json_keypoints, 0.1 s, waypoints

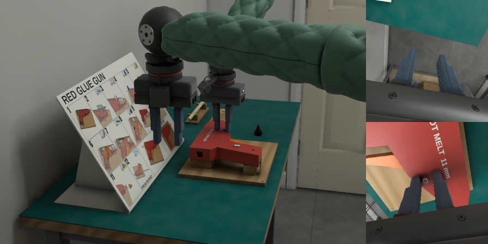R 684 45 87, 0 0 -100, 97 -25 0, 20. L 758 429 212, 0 0 -100, -99 13 0, 32. Base. Camera 574 1326 594, 16 -92 -36, -99 -16 -3
{"right": {"points": [684.3, 45.3, 206.9, 664.6, 50.4, 87.0, 703.0, 40.5, 86.8]}, "left": {"points": [757.8, 428.7, 332.0, 731.8, 432.3, 212.1, 783.5, 425.5, 212.0]}, "base": [0.0, 0.0, 0.000]}

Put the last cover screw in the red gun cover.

{"right": {"points": [683.4, 46.0, 219.4, 663.6, 50.3, 99.4, 702.1, 40.8, 99.3]}, "left": {"points": [757.3, 429.2, 332.5, 731.2, 432.5, 212.6, 782.8, 425.0, 212.5]}}
